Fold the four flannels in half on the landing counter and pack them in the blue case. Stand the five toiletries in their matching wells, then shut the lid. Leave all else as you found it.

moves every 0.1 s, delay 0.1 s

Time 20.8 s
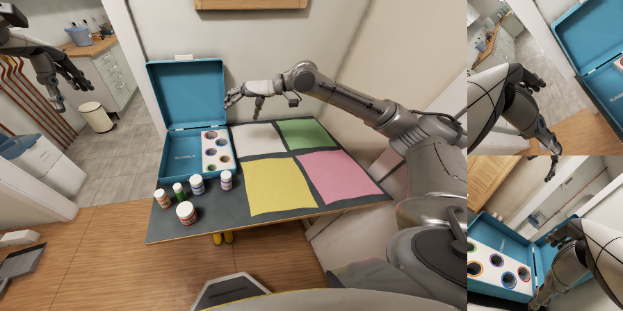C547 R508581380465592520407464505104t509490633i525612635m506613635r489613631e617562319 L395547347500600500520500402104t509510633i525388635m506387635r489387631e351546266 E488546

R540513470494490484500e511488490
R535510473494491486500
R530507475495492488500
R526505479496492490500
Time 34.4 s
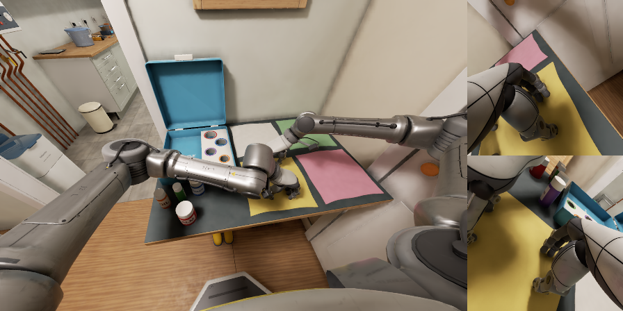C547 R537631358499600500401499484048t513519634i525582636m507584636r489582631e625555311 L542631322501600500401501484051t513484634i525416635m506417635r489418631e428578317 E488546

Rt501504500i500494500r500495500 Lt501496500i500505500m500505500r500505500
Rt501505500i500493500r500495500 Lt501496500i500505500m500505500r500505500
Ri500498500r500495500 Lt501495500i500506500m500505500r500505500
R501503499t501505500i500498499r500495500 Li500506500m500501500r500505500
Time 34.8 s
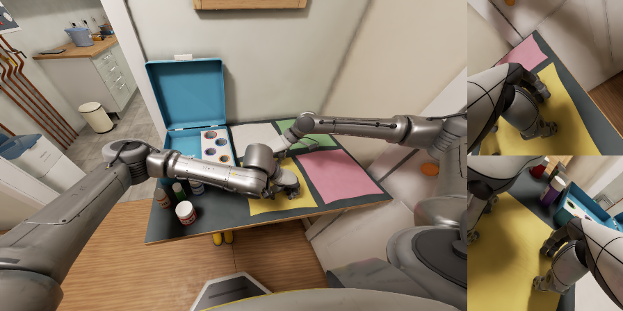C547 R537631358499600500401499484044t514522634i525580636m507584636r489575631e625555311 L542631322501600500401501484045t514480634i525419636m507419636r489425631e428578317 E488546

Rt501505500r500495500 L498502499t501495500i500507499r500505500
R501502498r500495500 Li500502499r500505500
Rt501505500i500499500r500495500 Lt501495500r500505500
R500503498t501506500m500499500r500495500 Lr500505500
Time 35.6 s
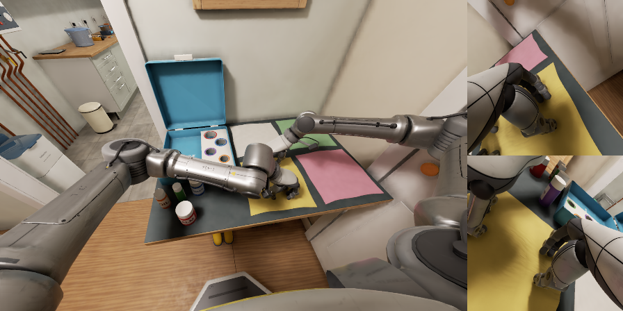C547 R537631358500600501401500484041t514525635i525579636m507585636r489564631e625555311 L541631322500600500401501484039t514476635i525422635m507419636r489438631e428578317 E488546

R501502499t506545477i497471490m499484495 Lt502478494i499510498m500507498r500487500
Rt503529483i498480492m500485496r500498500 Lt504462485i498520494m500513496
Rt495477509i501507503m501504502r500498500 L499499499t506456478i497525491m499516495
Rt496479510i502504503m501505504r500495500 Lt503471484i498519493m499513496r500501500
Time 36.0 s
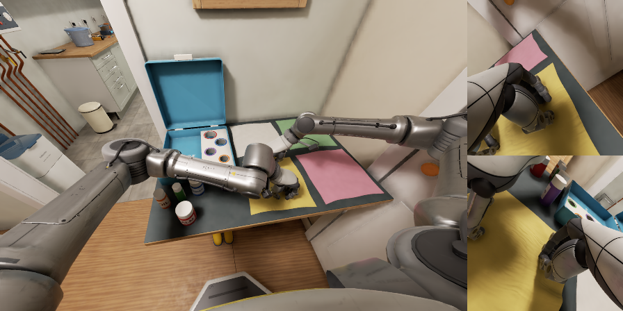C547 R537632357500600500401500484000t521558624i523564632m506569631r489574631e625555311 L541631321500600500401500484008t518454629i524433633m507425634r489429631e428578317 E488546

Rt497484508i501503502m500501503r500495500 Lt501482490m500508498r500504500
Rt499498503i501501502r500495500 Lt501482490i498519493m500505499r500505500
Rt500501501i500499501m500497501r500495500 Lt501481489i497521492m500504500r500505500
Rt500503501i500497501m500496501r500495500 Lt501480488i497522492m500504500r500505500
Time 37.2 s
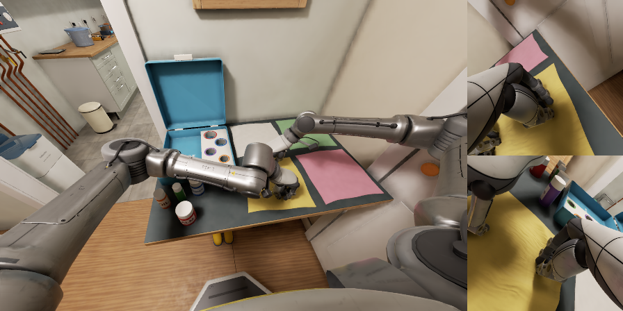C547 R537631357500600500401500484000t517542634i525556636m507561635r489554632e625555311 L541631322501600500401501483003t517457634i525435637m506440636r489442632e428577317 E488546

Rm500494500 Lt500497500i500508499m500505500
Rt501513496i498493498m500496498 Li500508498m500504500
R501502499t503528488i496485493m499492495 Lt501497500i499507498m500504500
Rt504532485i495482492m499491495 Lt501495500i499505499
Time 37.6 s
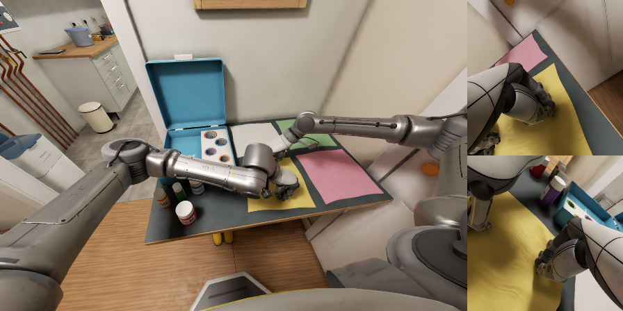C547 R537631358500600500401500484000t517543634i525553635m507557636r489552632e625555311 L541631321500600500401500483000t517456635i526444636m506446636r489448632e428578317 E488546

Rt503527488i497483493m500495498 Li499503500m500501500
Rt503524489i499484493m500498499 Lt502478491i496512495m500506496
R499500498t502521491i497486494m500499499 L500499499t505461479i493523489m499512493
R499498498t502520492i496488495 L500497499t507451468i492529484m498516491
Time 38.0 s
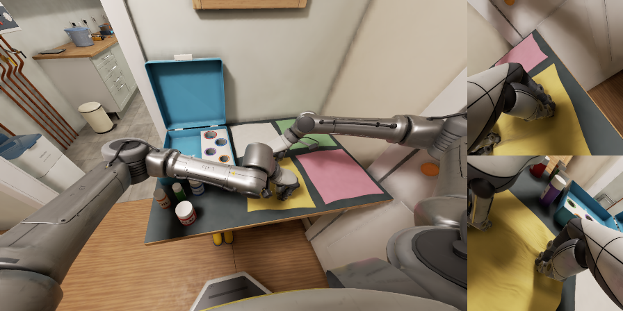C547 R537631358500600500401500484000t518545634i526552635m506552633r489552632e625555311 L541631321500600500401500483000t518454635i525445636m506448636r489448632e428577317 E488546

R499496498t502519493i495490496m500499500 L499495498t507454469
R500494498t502518493i494491496 L499494498t507455470m497514492
R500492498t502517493i494491496 L500493499t506457471
R499492499t502517493 L500493499t506457471
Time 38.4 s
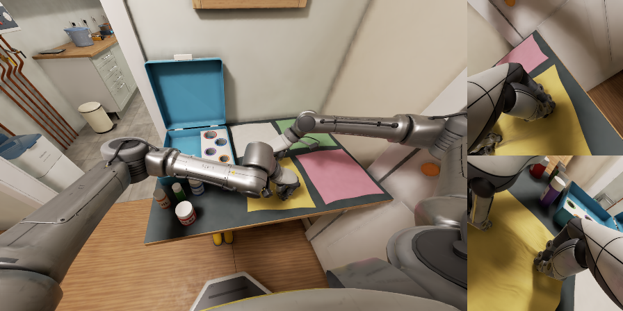C547 R537630357500600500401500484000t518546634i527552635m506554634r489552632e625554310 L541629321500600500401500484000t519449633i526444636m506454633r489448632e428576317 E488546

R499493499t502516493i496488495 L499493499t499506502i498502499m501488505r500497500
R500493499t502516493 L499494499t499506501i499501499
R499494499t502516493i497488495 L500495498t499506501i499502499m501488505
R499496499t502517493 L500496498
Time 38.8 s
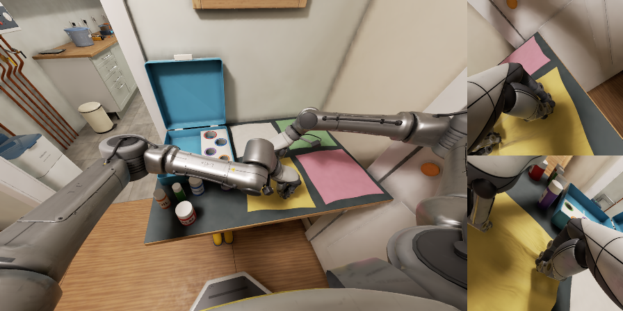C547 R537627357500600500401500484000t518545634i524553635m506553633r489552632e626553310 L541627321500600500401500483000t518450634i526442637m506454632r489446632e428575318 E488546

Rt502517493i498492496r500503500 Lt501495497i498508497m500495502
Rt502516494 Lt500498498i499506498m500494502
Rt501507498i499498499m500501501 Lt500501500i499504499m500494503
Rt500502499i501501500m500502501 Lt500501500
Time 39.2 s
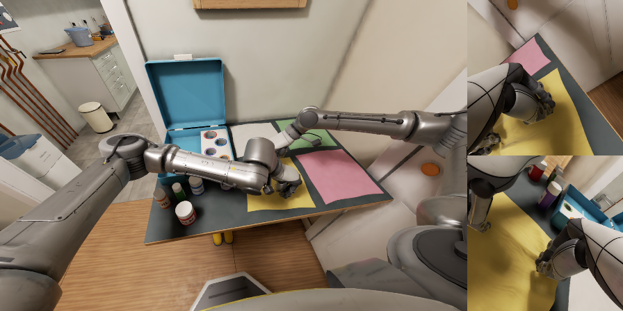C547 R537626357500600500401500484000t518545634i524553635m506553633r489554632e626553310 L542626321500600500401500484000t519450632i527442636m506452632r489445632e428574318 E488546

Rm500502501
hold
R499499498t501503499i501502500 Lm500494503
Ri501502500
Li499503499
R499499499t501503498
Rt501502498
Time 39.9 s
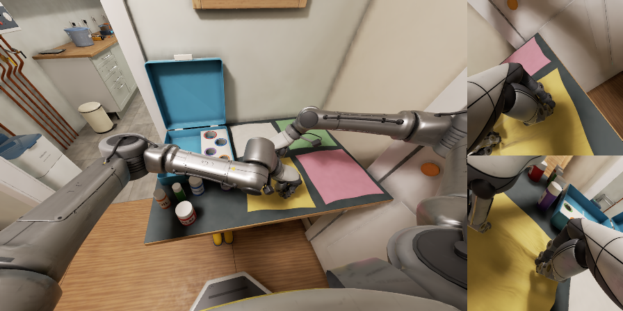C547 R537626357500600500401500484000t517543634i525553635m506555635r489555632e626553310 L542626321500600500401500483000t518452632i526442637m506450633r489445632e428574318 E488546

hold
R499500499 Lm499496502
R499502499
R499503499i501503500 Lt500500499
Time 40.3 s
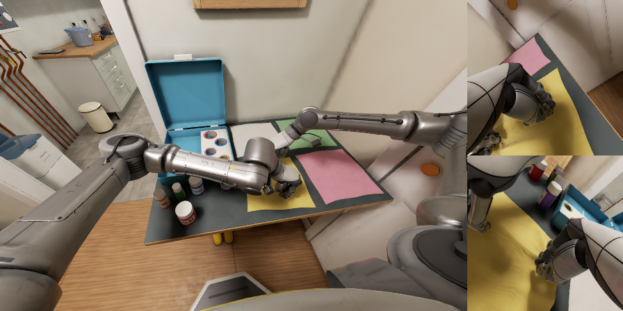C547 R537627357500600500401500484000t517542633i525552635m506555635r489555632e626553310 L542626321500600500401500483000t518452633i526443636m505448634r489445632e428574318 E488546

R499504499 Lm500498501
R499506499
R499506499 Lm501500500
R499505499 Lt500498500
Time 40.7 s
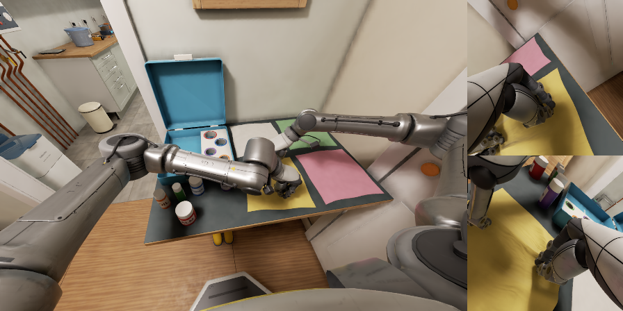C547 R537629357500600500401500484000t517542633i525552635m506555635r489555632e625554310 L542626321500600500401500483000t518454632i526444636m505446635r489445632e428574318 E488546

R499504499t501507499i500497499r500496500
R499502499500499500500t503513496i498493497m500498499
Rt503517494i497491496m500497498 Lm500501500
R499499499500500500500
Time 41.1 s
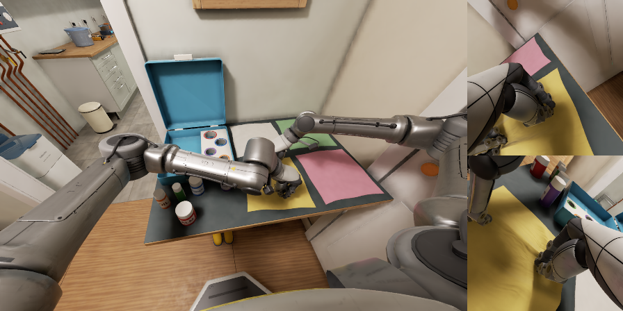C547 R537631357500600500401500483000t518544633i526551635m506554634r489551632e625556311 L542626321500600500401500483000t518454633i526443636m506446635r489445632e428574318 E488546

Rt503516494
Rt503517494
Rt502512496i498496498m500502500r500504500
Rt499495500i501511502m500513502r499517502
Rt496479501i502526502m500525503r500527501
Rt496475500i502528501m500526501r500527500
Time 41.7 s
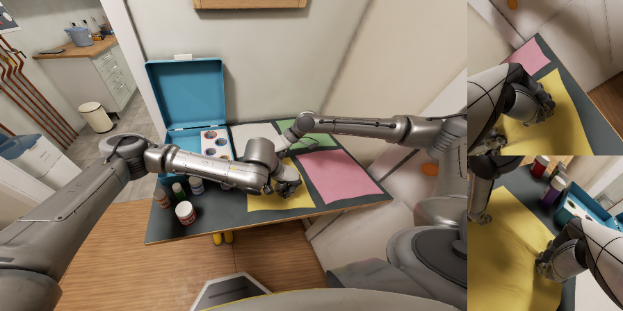C547 R537631357500600500401500483000t517542633i525555636m506562634r489562633e625556311 L542626321500600500401500483000t518454633i526444636m506446635r489445632e428574318 E488546

Rt497480500i500528498m500518500r500515498
Ri498521497r500507498
Ri497511498
Ri498506499r500502500
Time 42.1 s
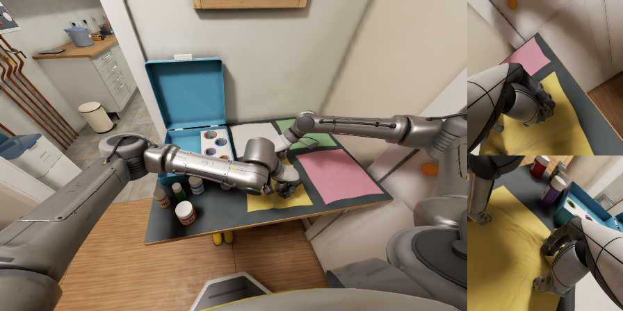C547 R537631357500600500401500483051t513518634i525586634m507584635r489583631e625556311 L542626321500600500401500483000t518454633i526444636m506446635r489445632e428574318 E488546

Ri499502500
Ri500500501
R500500499t500506500i501499502m500499500r500497500
R500501498t501513499i501494501m500497499
R499501498t501518497i500491500m500495499
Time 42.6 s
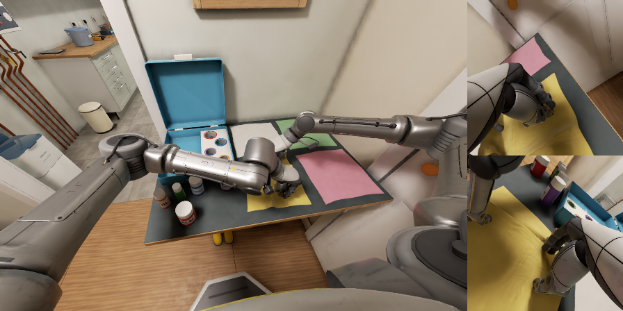C547 R537631357500600500401500483052t513519634i524588635m506585635r489584631e625556311 L542626321500600500401500483000t518454633i526444636m506446635r489445632e428574318 E488546

Rt501513497i500491499m500494499r500498500
R500502499t500504499r500496500
Rt499498501i500496500m500497500r500495500 Li499503499
R501501499t498496502
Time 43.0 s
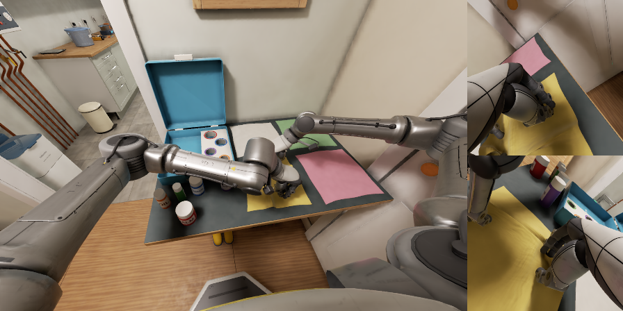C547 R537631357499600500401499483030t516535631i524581635m506580634r489580631e625556311 L542626321500600500401500483000t518454633i526444636m506446635r489445632e428574318 E488546

Rt499496501i500499500r500498500
Rt499497501r500498500
Ri500499500m500498500
Rt499497501
Rt499496501
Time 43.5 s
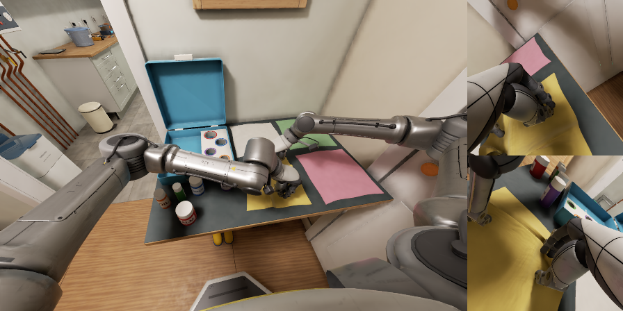C547 R537631357499600500401499483033t515531633i524582635m506579635r489575631e625556311 L542626321500600500401500483000t518454633i526444636m506446635r489445632e428574318 E488546

hold
hold
R501500499 Li500502499r500499500
R501499499500500500500 L499500499t499506501i501494501m501493501r500492500
R501498499 L499500499501500499500t497519501i502483502m501486501r500484501
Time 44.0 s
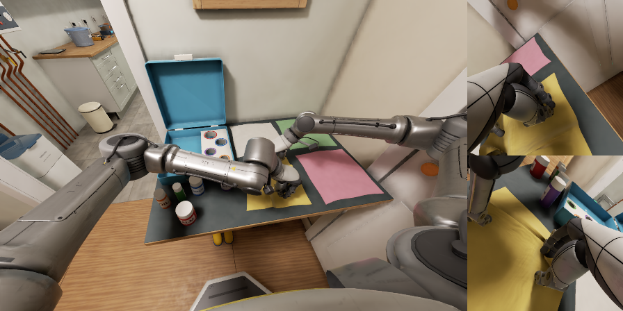C547 R537631357499600500401499483034t515530634i524581635m506578635r489575631e625556311 L542626321500600500401500484000t518454633i526444636m506446635r489444632e428574318 E488546

R501496499500500501500r500499500 L498500499t496525500i501477501m500475501r500481500
R500493499500500502500 L498500498500500498500t497520499i500480499m500481499r500488499
R500492499 L498500498500500498500t498510500i498490498m500489499r500489499
R500493499499500501500t499493500m500503500r500507500 L498500499501500498500i498497499
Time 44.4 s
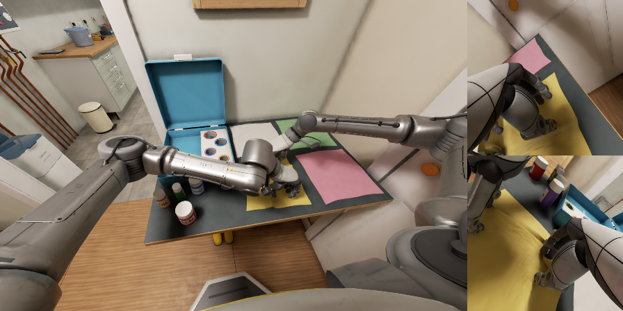C547 R537630357497600500401497483035t515527634i524580635m506578635r489574631e626555310 L541626321503600500401503483042t514478633i527420637m506421635r489425631e427576317 E488546

R500495499499500502500t498491500i500503501m500506501r500510500 L498501499
R500496499 L499501499500500499500m500499500
R499497499m500503500 L499500499t500499500i499501499
R499497499
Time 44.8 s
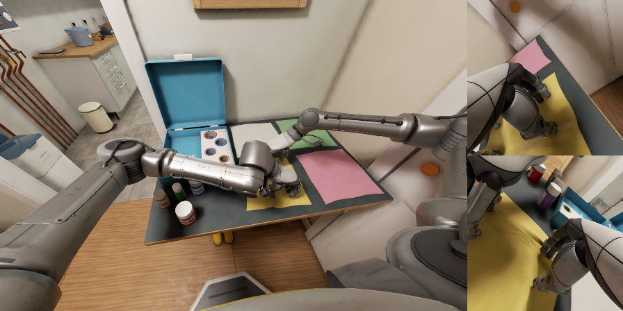C547 R538628357495600499402495483048t513519634i524583636m506583636r489584631e626555309 L541627321504600501401504484045t514480634i525419636m506419635r489419631e425577317 E488546

R499498499t500499500
hold
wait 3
R499497499
R499496499
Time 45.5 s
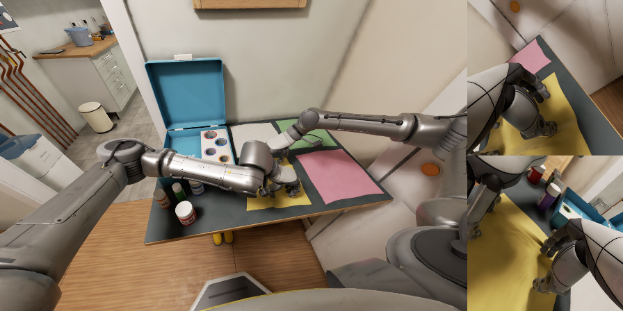C547 R537627357495600499402495483049t513518634i524583636m506583635r489584631e626554309 L541627321504600501401504484044t514480634i524419635m506419635r489419631e425577317 E488546

R499493499
R499491499
R500490499501501500500
R500489498
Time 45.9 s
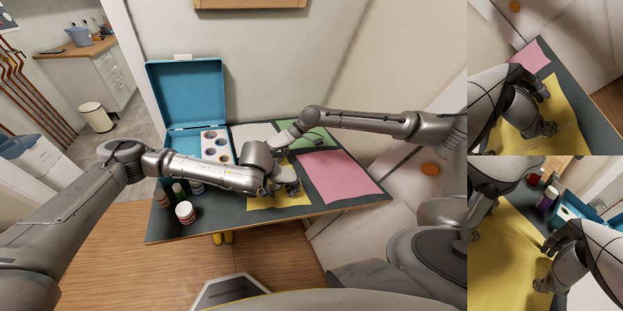C547 R537625358495600499402495483049t513518634i524583636m506583635r489584631e627553309 L541627321504600501401504484044t514480634i524419635m506419635r489419631e425577317 E488546

R500490498
R499491499
R499493499
R499495499
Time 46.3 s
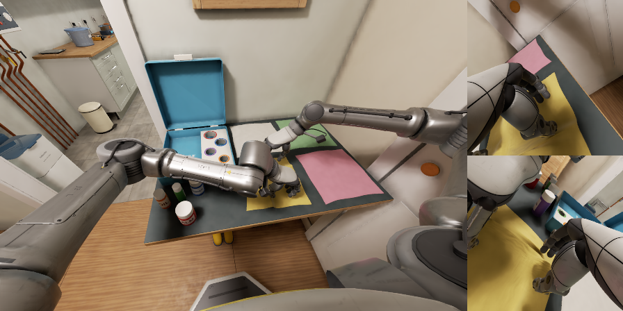C547 R537621358495600500401495484049t513518634i524583636m506584635r489584631e627551308 L541627321504600501401504484044t514480634i524419635m506419635r489419631e425577317 E488546

R499497499500500501500
hold
hold
R496499498t500499500i500501499m500501500r500501500
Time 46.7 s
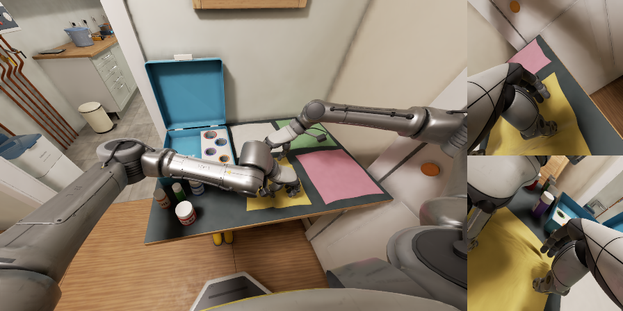C547 R537620357494600499401494484049t513518634i524583636m506584635r489584631e627551308 L541627321504600501401504484044t514480634i524419635m506419635r489419631e425577317 E488546

R492499498500500499500t500498500i500502500m500502500r500502500
R487500497r500502500
R484501496
R484502496500500499500
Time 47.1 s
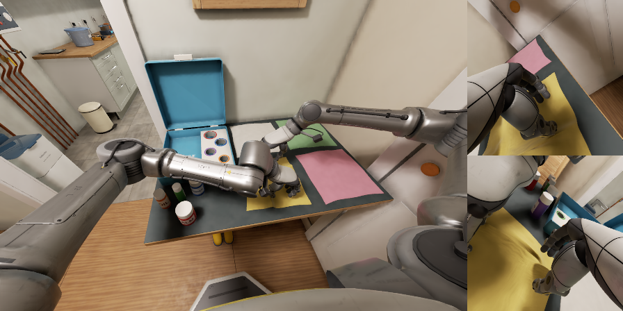C547 R534620357495600499401495484053t513516634i524585636m507585635r489586631e626552310 L541627321504600501401504484044t514480634i524419635m506419635r489419631e425577317 E488546

R484503496
R487505496500500499500
R491506497
R494508498e495504505
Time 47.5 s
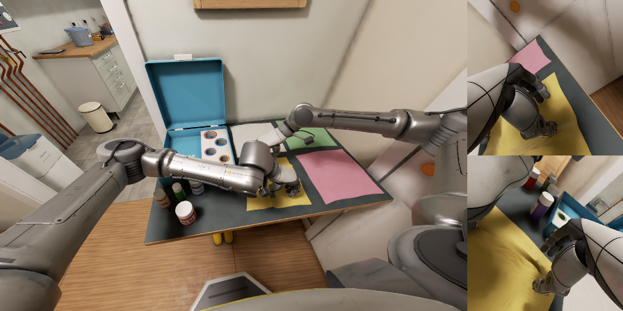C547 R528623356497600499401497484053t513516634i524585636m507585635r489586631e623554313 L541627321504600501401504484044t514480634i524419635m506419635r489419631e425577317 E488546

R497510498
R498512499
R499512499
R499510499
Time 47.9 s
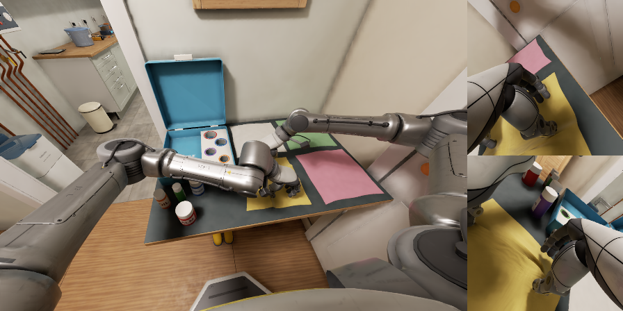C547 R527628356497600499401497484053t513516634i524585636m507585635r489586631e622556314 L541627321504600501401504484044t514480634i524419635m506419635r489419631e425577317 E488546

R499507498
hold
hold
hold
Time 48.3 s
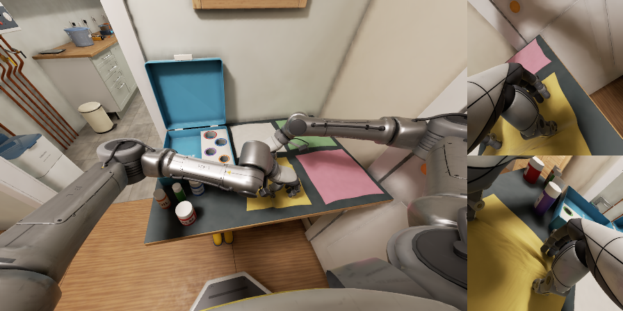C547 R527630356497600499401497484053t513516634i524585636m507585635r489586631e621558315 L541627321504600501401504484044t514480634i524419635m506419635r489419631e425577317 E488546

R500500499
R499502499
R499503499
R499503499
hold
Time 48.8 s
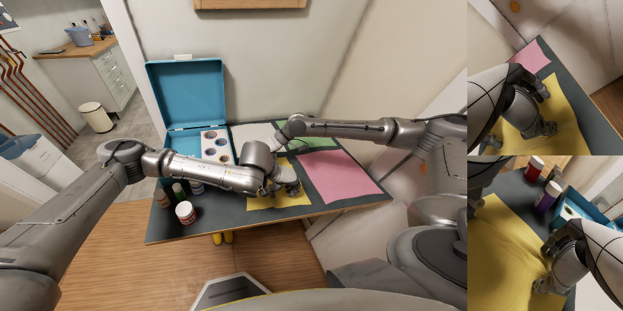C547 R527631356497600499401497484053t513516634i524585636m507585635r489586631e621559315 L541627321504600501401504484044t514480634i524419635m506419635r489419631e425577317 E488546

R500503499500499500500
hold
R499503499
hold
hold
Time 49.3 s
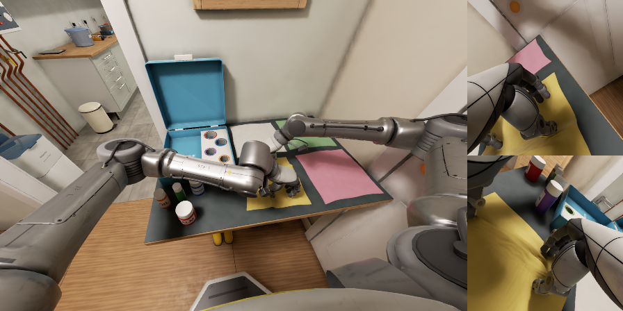C547 R527631356498600500401498484053t513516634i524585636m507585635r489586631e621559315 L541627321504600501401504484044t514480634i524419635m506419635r489419631e425577317 E488546

Rt500499500
R499502499
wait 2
Rt499496501i501504499m500504500r500503500
Rt499491500i501508499m500507500r500507500
R499503499t498486500i500510500m500510500r500510500
Rt497481499i500510500m500510500r500511500
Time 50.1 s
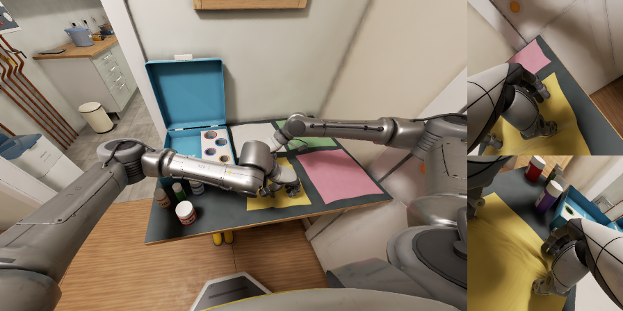C547 R526631356498600499401498483060t513515634i525591635m507591635r489591631e621559315 L541627321504600501401504484044t514480634i524419635m506419635r489419631e426577317 E488546

Rt496476498i500510500m500510500r500511500
Rt496472497i500510500m500510500r500510500
Rt496471494i500510500m500511500r500510500
Rt497477493m500509500r500508500
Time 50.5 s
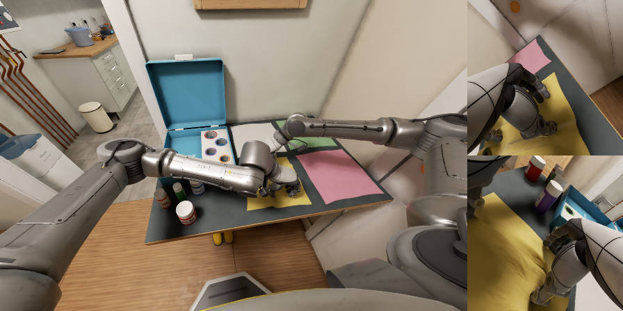C547 R526632356498600500401498483094t509495634i525605635m507604635r489605631e621559315 L541627321504600501401504484044t514480634i524419635m506419635r489419631e426577317 E488546

R501502499t498486494i500505500r500505500
Rt500504502m500504500
R498502498t501511505i499503499m500504500
R498502498t501512505m500504500
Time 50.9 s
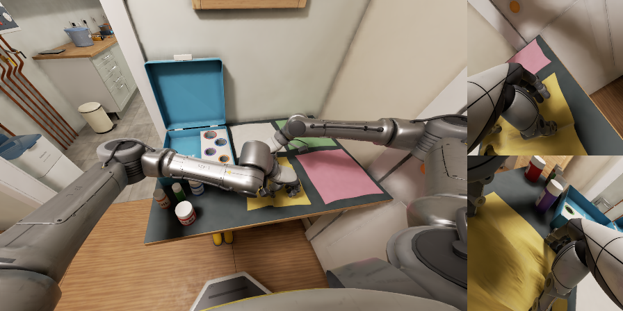C547 R527632356497600499401496483104t508481630i525611635m507609635r489612632e621559315 L541627321504600501401504484044t514480634i524419635m506419635r489419631e425577317 E488546

Rt501509503m499505500
R499503498t501510503i500499500m499505500
Rt501510503m499505500
Rt501511503m499505500
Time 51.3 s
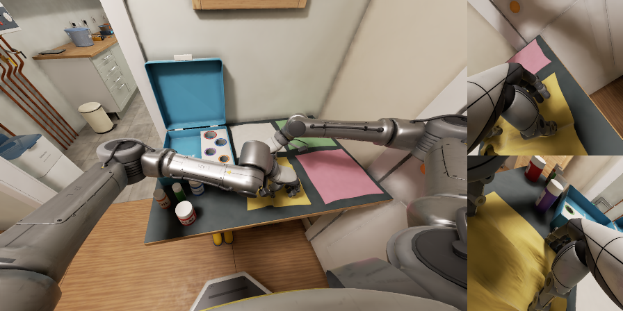C547 R527632356497600500401497483104t508485631i524612635m507611635r489612632e621559315 L541627321504600501401504484044t514480634i524419635m506419635r489419631e425577317 E488546

Rt502512504
R497502498t502512504
Rt502513504m500505500
R498503498t502513504m500503500
Rt502513503m500502500
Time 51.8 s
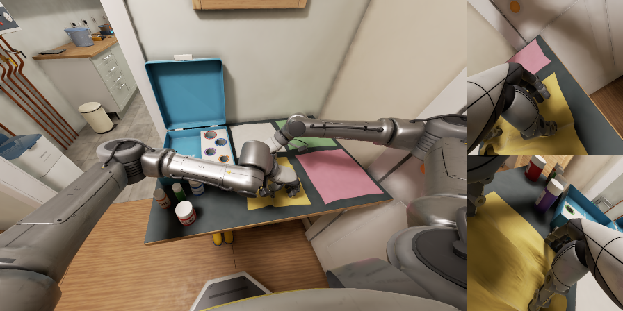C547 R527632356498600500401498483104t508487632i524611635m506614635r489612632e621559315 L541627321504600501401504484044t514480634i524419635m506419635r489419631e425577317 E488546

Rt502513503m500501500
Rt502514503
Rt502514504m500499501
hold
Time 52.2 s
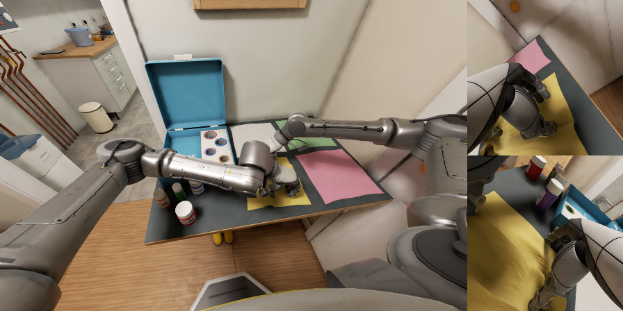C547 R527632356498600500401498483104t509489633i524612635m506615635r489612632e621559315 L541627321504600501401504484044t514480634i524419635m506419635r489419631e425577317 E488546

R499498499500500500500t502514504
R498497498m500498500
R497495497499500500500
R498489498499500499500t501504501
